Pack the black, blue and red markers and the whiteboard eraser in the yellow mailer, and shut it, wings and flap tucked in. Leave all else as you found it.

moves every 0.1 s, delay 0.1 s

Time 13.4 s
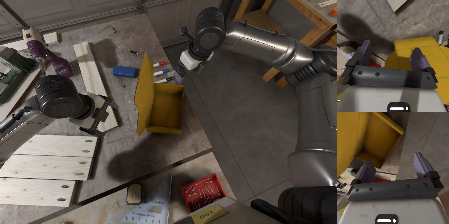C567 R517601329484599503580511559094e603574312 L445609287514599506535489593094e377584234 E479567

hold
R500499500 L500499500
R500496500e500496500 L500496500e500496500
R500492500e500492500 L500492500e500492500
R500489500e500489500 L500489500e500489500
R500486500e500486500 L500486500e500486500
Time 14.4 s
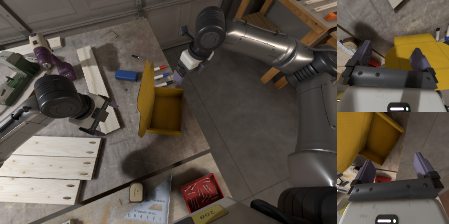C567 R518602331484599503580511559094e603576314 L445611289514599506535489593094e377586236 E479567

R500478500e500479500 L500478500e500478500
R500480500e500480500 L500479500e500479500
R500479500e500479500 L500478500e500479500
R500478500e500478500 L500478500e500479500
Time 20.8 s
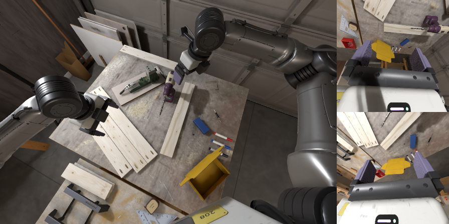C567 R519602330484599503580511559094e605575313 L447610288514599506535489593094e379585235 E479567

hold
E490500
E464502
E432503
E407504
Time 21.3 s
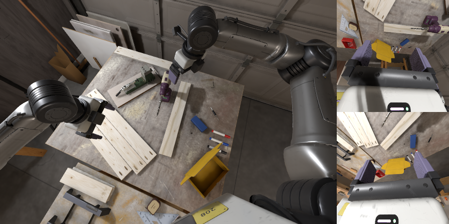C568 R512602331484599502577511563094e599575320 L443610285514599507530489595094e378585229 E476568

E400504
E414504
E444502
hold
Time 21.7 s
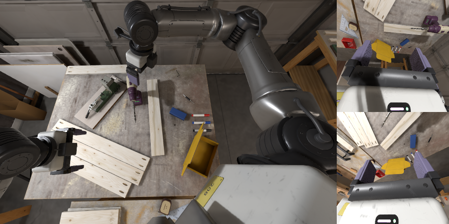C568 R476601330484599496548511587094e561574351 L429609261510599512492489599094e390584184 E452569

hold
hold
hold
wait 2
R506508501500500501500
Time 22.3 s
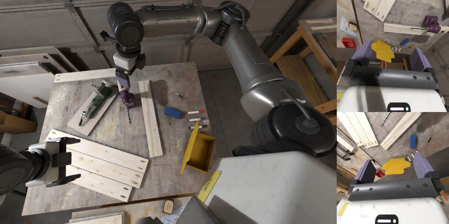C568 R467601327485599494539511591094e549574356 L427609254509599513482489598094e395584174 E448569

R514518503501499502500
R523529505502499504500
R528536507503499505500
R532540507504500505500
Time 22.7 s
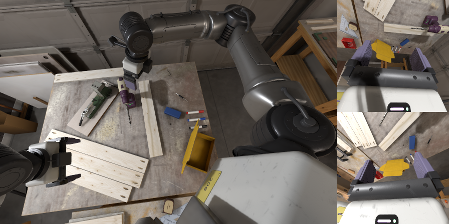C568 R473608328481598496538511592094e558577357 L427609254509599513482489598094e395584174 E448569

R534541507505500506460
R535540508505501507460
R537538508506502506460
R538536507507501506500
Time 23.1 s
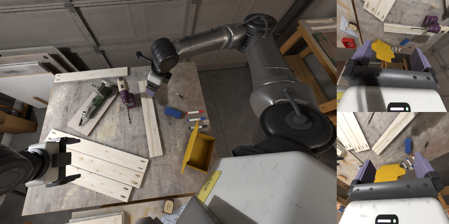C568 R488626331472596503537508592094e579581354 L427609254509599513482489598094e395584174 E448569

R539535507507501507460
R540534507507501506460
R541533506508501506461
R541532505507501506500
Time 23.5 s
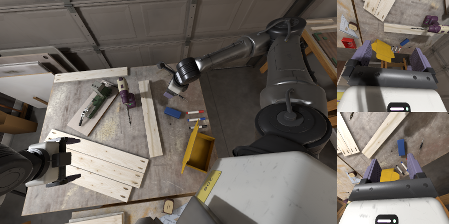C568 R505642334464592513538502592060e599580348 L427609254509599513482489598094e395584174 E448569

R543531503506500506500
R543531502506499506500
R543531501505498505500
R542531498504497505500
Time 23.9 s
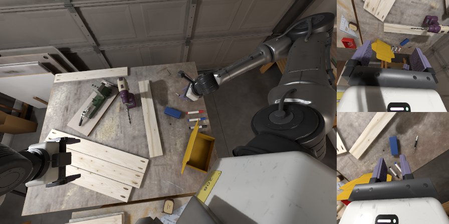C568 R524656336455587522539496592030e612573341 L427609254509599513482489598094e395584174 E448569

R542531496503496505500
R540532493502494505500
R537533491501493505500
R533535487499492505500
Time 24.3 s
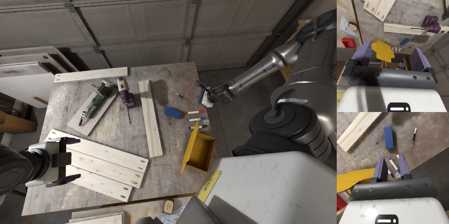C568 R542670334447582523533495594030e617570338 L427609254509599513482489598094e395584174 E448569

R530537485497491504500
R527539482496489504500
R523542479495488505500
R517545476494488506500e484538503
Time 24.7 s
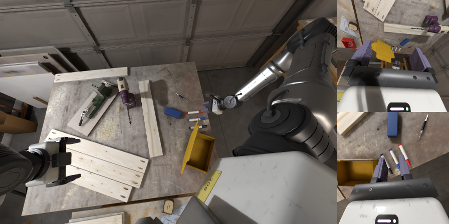C568 R556687327439579512520500598030e615577339 L427609254509599513482489598094e395584174 E448569

R510547475493487506500e480543502
R502546477494487507500
R497544478494489507500
R493534483496491506500
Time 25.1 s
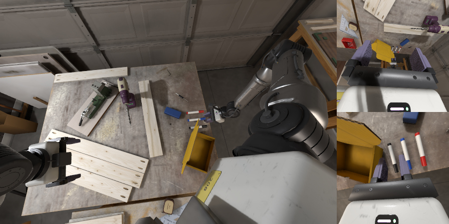C568 R561707317431572493500510599030e607596339 L427609254509599513482489598094e395584174 E448569

R491523490498494505500
R494512496499497503500
hold
hold
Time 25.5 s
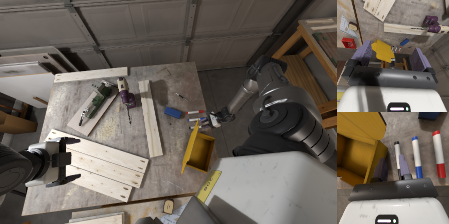C568 R558718311427566483489514598030e600608337 L427609254509599513482489598094e395584174 E448569

hold
R495507502
R488514503
R482519502
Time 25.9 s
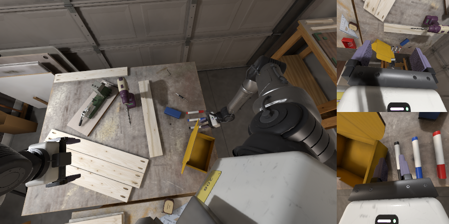C568 R557720312427566482489514598030e599609337 L427609254509599513482489598094e395584174 E448569

R481522501
R482523499
R483521497501500500500
R487516497
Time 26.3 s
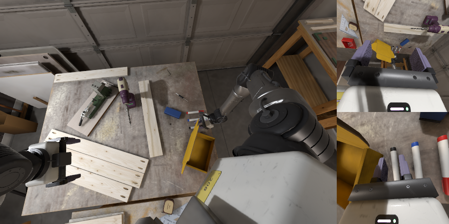C568 R549729312427566482489514598030e592618334 L427609254509599513482489598094e395584174 E448569

R491512498
R496506499
hold
hold
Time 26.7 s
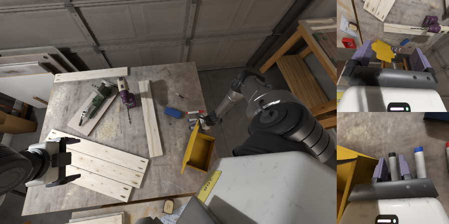C568 R545734311427566483489513598030e589623332 L427609254509599513482489598094e395584174 E448569

R500500500500500500483
hold
hold
hold
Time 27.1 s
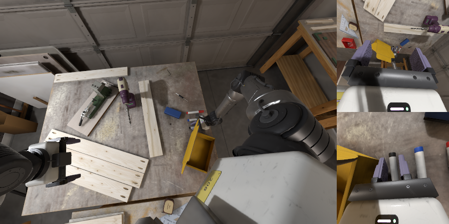C568 R545734311427566483489513598025e589623332 L427609254509599513482489598094e395584174 E448569

hold
hold
R500500500500500500494
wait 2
R508495501
R516489502
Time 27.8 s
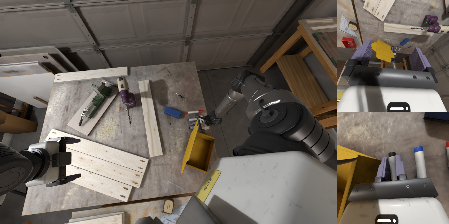C568 R545734311427566483489514598017e589623332 L427609254509599513482489598094e395584174 E448569

R523483503
R525479502
R524474497500504500500
R522469491500508500500
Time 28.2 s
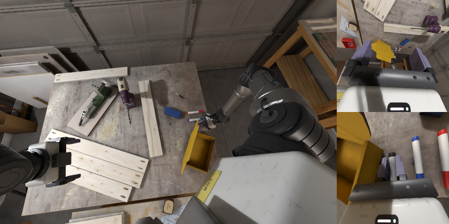C568 R555726312427567484490513599017e595616334 L427609254509599513482489598094e395584174 E448569

R520468481500510501500
R517469472501510501500e521482498
R510474464501510500500
R501480459501510500500
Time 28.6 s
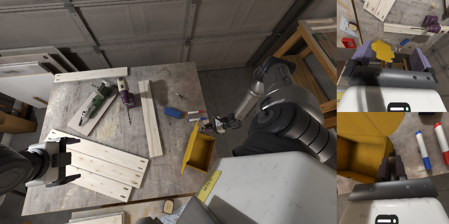C568 R563712302426567495505512599017e606606334 L427609254509599513482489598094e395584174 E448569

R489487457500510501500
R480493457500509501500
R474497458500507501500
R472499460499507500500e489530485
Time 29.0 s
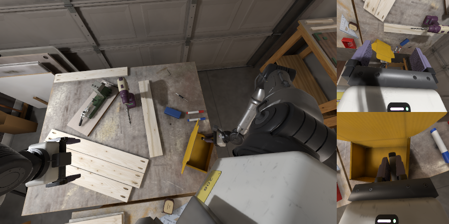C568 R559707286425566506518512598017e609611330 L427609254509599513482489598094e395584174 E448569

R470501462499506500500
R468502463499505500500
R470504465499506500500
R473507469499506500500
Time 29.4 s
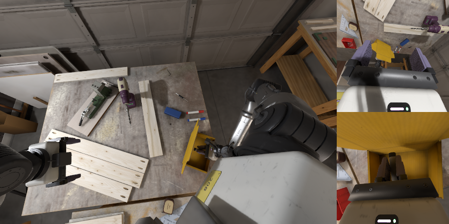C568 R544708267426566513528513595017e604625322 L427609254509599513482489598094e395584174 E448569

R480509478499505500500
R488509488500504500500
R496506495
hold
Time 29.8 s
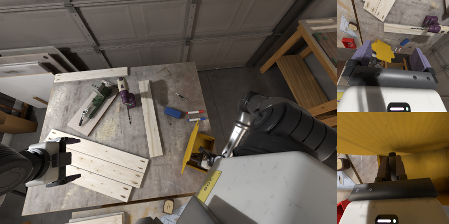C568 R536711259427566518535514593017e599635313 L427609254509599513482489598094e395584174 E448569

hold
R500500501
R499502501
R498508502
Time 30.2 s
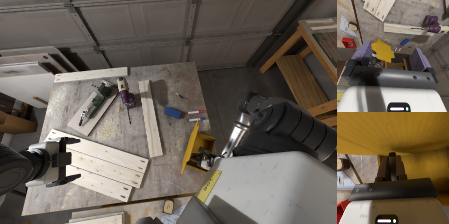C568 R536712258427566518535514593017e599636312 L427609254509599513482489598094e395584174 E448569

R496516503e491506498
R497525502
R499531501
R500533500
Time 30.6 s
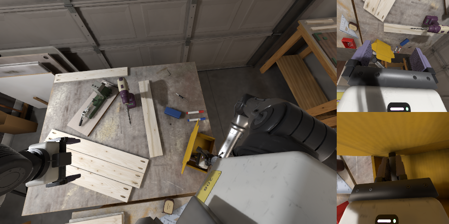C568 R535718260427566518535514593017e596638311 L427609254509599513482489598094e395584174 E448569

R499530500
R499523500
R500517501500500500510
R500509501500500500507
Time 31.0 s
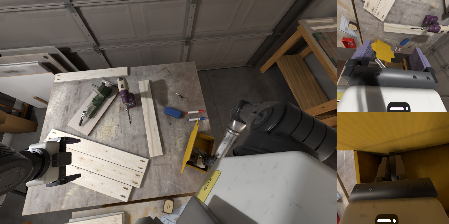C568 R535731259427566518535514593017e592643305 L427609254509599513482489598094e395584174 E448569

hold
hold
hold
hold
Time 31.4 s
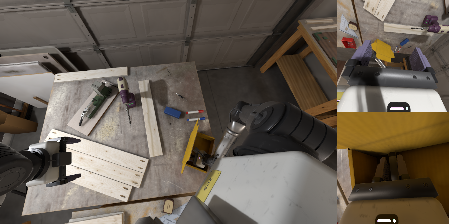C568 R535734260427566518535514593024e591644304 L427609254509599513482489598094e395584174 E448569

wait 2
R500490500
R500478500
R503468500e509487516
R504461499
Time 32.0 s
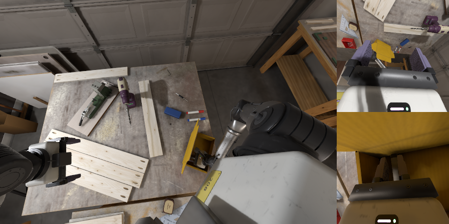C568 R535729260427566518535514593024e593642306 L427609254509599513482489598094e395584174 E448569

R506458503500498500500
R510460509501495499516
R516474525502493499500
R521491540503491499500
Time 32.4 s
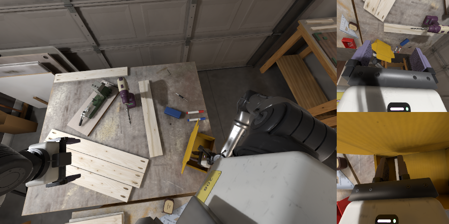C568 R538711261427567515532513594024e599633315 L427609254509599513482489598094e395584174 E448569

R523501548503491499500e509466529
R522504548502493499500e507468525
R520505548502493499500e507470520
R519505549502493498500e506471518
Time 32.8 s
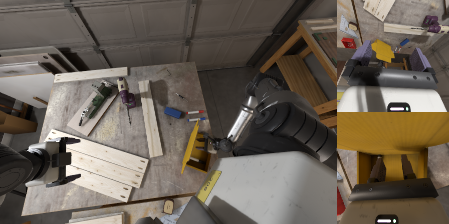C568 R547710280427568509520509598040e604619327 L427609254509599513482489598094e395584174 E448569

R518504551502493498500
R516503551502492498500
R514503551503492497500
R511504551503492497500
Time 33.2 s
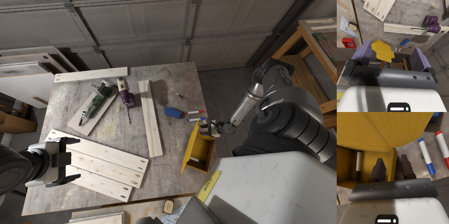C568 R555711302428569502509506599040e606607334 L427609254509599513482489598094e395584174 E448569

R506507548502491497500
R502510544502490497500
R496513530503492497500
R493514514502494498500
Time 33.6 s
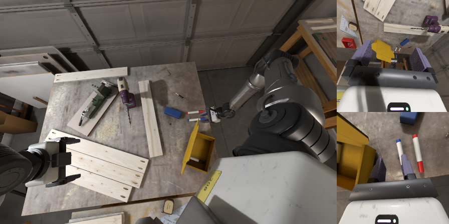C568 R558714324431573495495502600040e605601338 L427609254509599513482489598094e395584174 E448569

R495510503
R498503501500499499500
hold
hold
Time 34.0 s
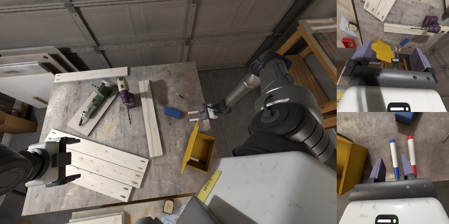C568 R557718327434574492489500599040e601604339 L427609254509599513482489598094e395584174 E448569

hold
hold
R495507499
R490514499
R486520497
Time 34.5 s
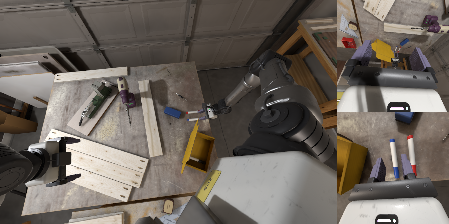C568 R556720327434575493489500599040e601605338 L427609254509599513482489598094e395584174 E448569

R485524498e481523495
R484524498e479523495
R484522499
R489517499501500500500
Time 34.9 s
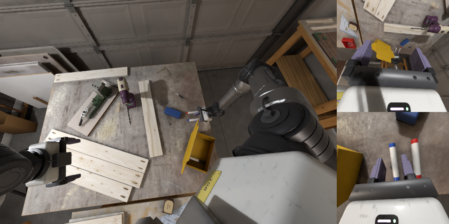C568 R549730326434574492489500599040e593615336 L427609254509599513482489598094e395584174 E448569

R493512499
R496506500500500500500
hold
R500500500
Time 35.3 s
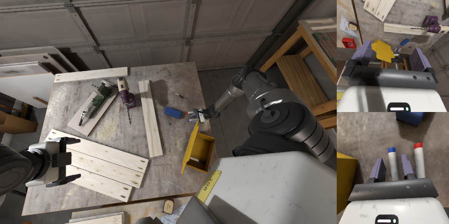C568 R545735326433574493489500599040e589620334 L427609254509599513482489598094e395584174 E448569

R500500500500500500473
hold
R500500500
hold
hold
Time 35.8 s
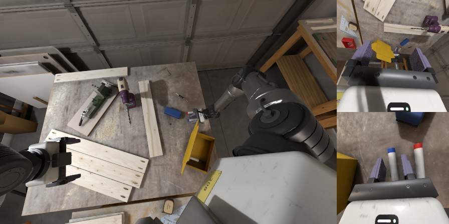C568 R545735326433574493489500599035e589620334 L427609254509599513482489598094e395584174 E448569

hold
hold
hold
hold
R500500500500500500494
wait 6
R500490500
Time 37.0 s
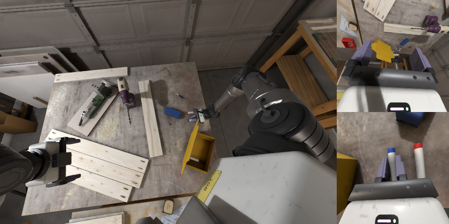C568 R545735326433574493489500599017e589620334 L427609254509599513482489598094e395584174 E448569

R501479500
R505471501500502500500
R510467498500505500500
R522468492500508500500
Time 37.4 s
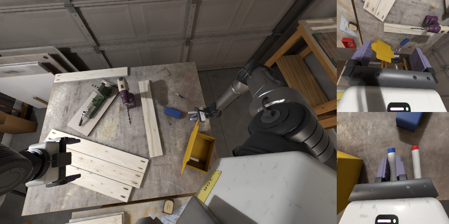C568 R546727326434574494490500600017e594613337 L427609254509599513482489598094e395584174 E448569

R533472486500510501500
R535478476500510501500
R530483467500510501500
R518487459500509500500
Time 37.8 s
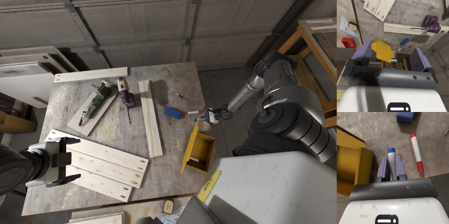C568 R558715320433574503504500600017e607602336 L427609254509599513482489598094e395584174 E448569

R506490454500508500500
R494492451500507500500e499516492
R487494451500506500500
R480495454500505500500
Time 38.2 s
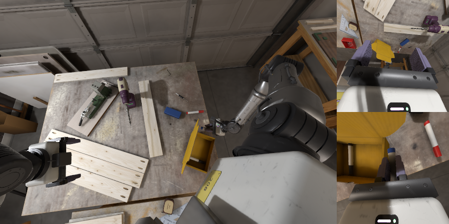C568 R563710303434574511516499599017e610605333 L427609254509599513482489598094e395584174 E448569

R478497455500505500500
R475498456500505501500
R473499457499505501500
R472502461499506500500e484534480
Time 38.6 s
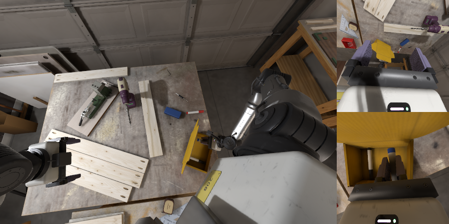C568 R553708280435574517525499597017e607617326 L427609254509599513482489598094e395584174 E448569

R475506465500506500500
R481509476500505500500
R490511486500505500500
R496507495
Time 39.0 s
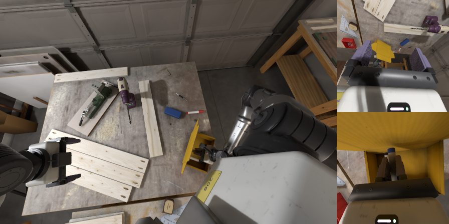C568 R542710266436574522532500595017e601631317 L427609254509599513482489598094e395584174 E448569

hold
hold
hold
hold
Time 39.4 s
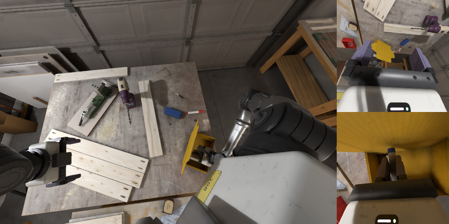C568 R541712264437574524535500594017e600633315 L427609254509599513482489598094e395584174 E448569

R498508501
R497518503
R497526502
R499531501
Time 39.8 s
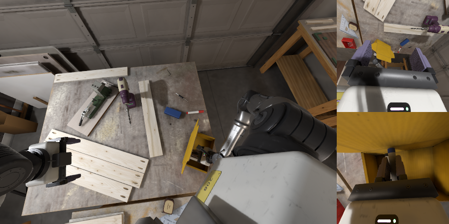C568 R540716265437574524535500594017e599635314 L427609254509599513482489598094e395584174 E448569

R500532500
R499530500
R499524500
R499516501500500499510e491507496
